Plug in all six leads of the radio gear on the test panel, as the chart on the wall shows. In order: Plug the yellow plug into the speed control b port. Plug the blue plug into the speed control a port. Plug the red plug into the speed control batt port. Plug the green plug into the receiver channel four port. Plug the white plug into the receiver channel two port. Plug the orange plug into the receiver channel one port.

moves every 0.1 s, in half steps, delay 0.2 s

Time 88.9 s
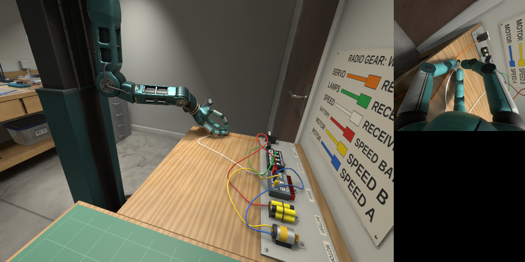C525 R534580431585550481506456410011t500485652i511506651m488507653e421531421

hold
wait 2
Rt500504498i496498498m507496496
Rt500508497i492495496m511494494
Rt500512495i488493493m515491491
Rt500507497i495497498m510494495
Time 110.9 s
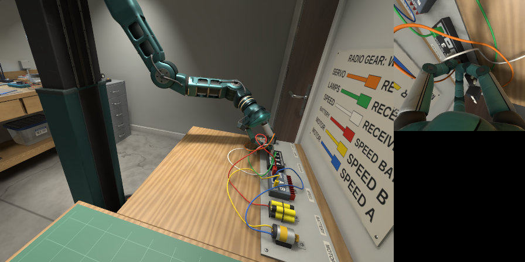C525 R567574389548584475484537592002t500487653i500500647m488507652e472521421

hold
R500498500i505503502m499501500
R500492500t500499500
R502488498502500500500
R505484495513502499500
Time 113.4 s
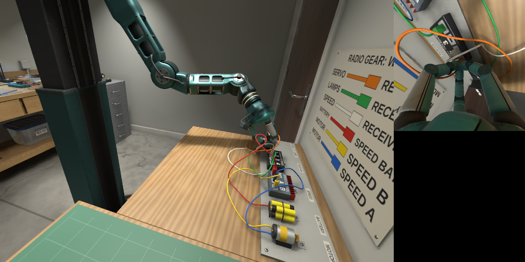C525 R569571388548586485484525595000t500491652i506503651m492505651e473521418

Rt500493501m494503502
Ri505503501
R500500500
R496492501
R487482503
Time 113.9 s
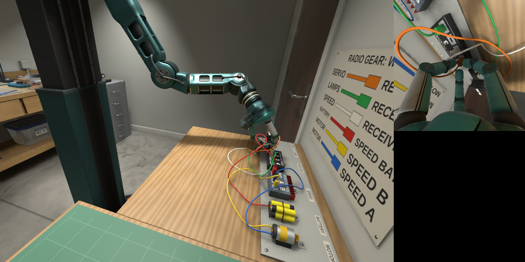C525 R569571388548587485484525596016t500483652i514508652m486508652e473521418

R471466510498502500500
R456452515496504499500t500497500i503501500m497501500
R438444521t500492500i507504500m493504500
R425440524t500489500i510506500m490505500
R416442526t500492500
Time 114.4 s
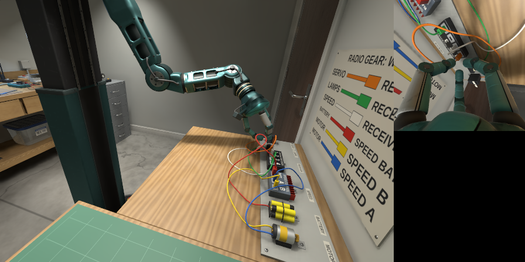C525 R561563390548586483486527595020t500481652i516509652m484509653e467524420

R414446526504498501500
R421454523
R434464520
R456476515
R474486508
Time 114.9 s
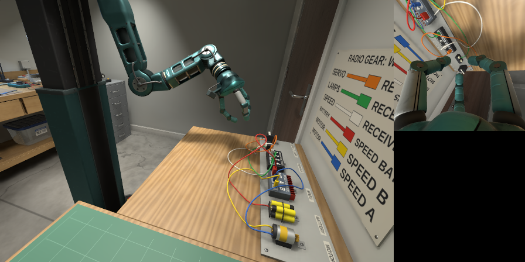C525 R540549397548586484485526596040t500472652i525514652m476514653e451529422

R489494504
hold
hold
hold
hold
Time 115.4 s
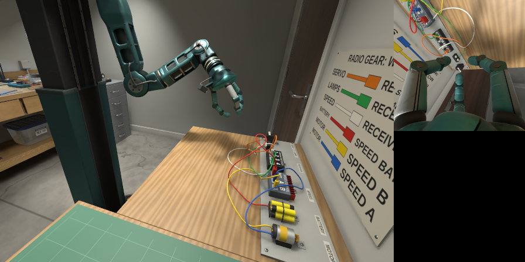C525 R535546399548586484485525596040t500472652i525514652m475514653e446530422

hold
hold
hold
hold
hold
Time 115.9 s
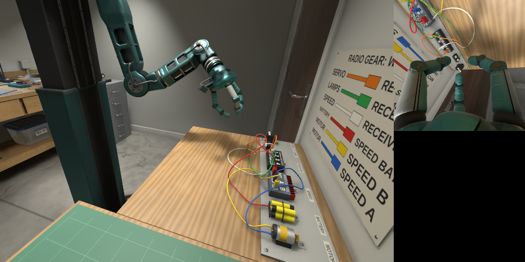C525 R535546399548586484485525596040t500472652i525514652m475514653e446530422

done
